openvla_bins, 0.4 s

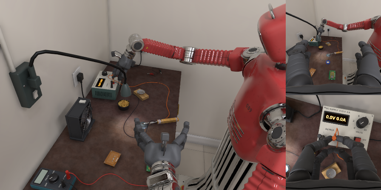R -152 -104 1212, -50 71 49, -10 -61 78, 5, tips 18 -8 146, 18 13 146, -18 5 145, -18 -6 145. L 55 100 636, 5 -52 85, 100 7 -1, 126, tips 18 74 147, 18 -74 147, -18 -74 147, -18 74 147. Camera 1553, 6 -79 -61

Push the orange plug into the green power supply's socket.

128 131 131 128 128 128 0 128 128 128 128 128 128 128 128 128 128 128 128 128 128 128 128 128 128 255 128 128 128 128 128 128 128 128 128 128 128 128
